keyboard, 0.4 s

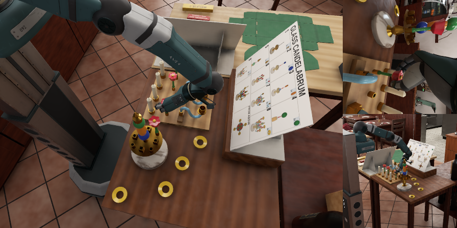R -53 689 465, -36 77 53, -83 0 -56, 31, tips 15 22 124, 21 67 125, 4 68 126. Base. Camera 799, -4 86 52, 100 5 0

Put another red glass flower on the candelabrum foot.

> x5 thumb 0 3 -1 index 0 -3 -1
